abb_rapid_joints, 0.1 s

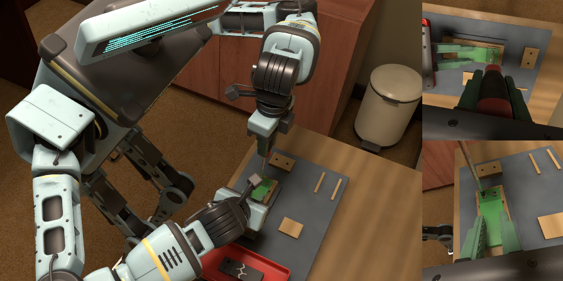R joints 108 55 -77 117 -67 50 -38, 465 -88 931, 2 79 -61, 100 -1 2, 20. L joints 137 6 -76 86 -76 106 -102, 457 -30 1051, 0 0 -100, 9 100 0, 29. Torso joints 342. Base. Camera 652 -632 1821, -31 56 -77, 88 48 0
T_ROB_R: MoveAbsJ [108.2,54.6,-76.6,116.9,-67.0,50.3,-38.2], vmax, fine, tool0;
T_ROB_R: g_MoveTo 19.6;
T_ROB_L: MoveAbsJ [136.7,6.0,-76.4,85.7,-75.6,106.0,-101.8], vmax, fine, tool0;
T_ROB_L: g_MoveTo 28.7;
Set_torso [341.7];
Set_base [0.0,0.0,0.0];

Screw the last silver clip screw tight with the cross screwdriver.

T_ROB_R: MoveAbsJ [108.2,54.5,-76.7,116.7,-67.2,50.4,-38.2], vmax, fine, tool0;
T_ROB_L: MoveAbsJ [134.4,5.5,-74.0,85.8,-77.8,107.7,-131.1], vmax, fine, tool0;
T_ROB_L: g_MoveTo 0.0;
Set_base [0.0,0.2,0.0];
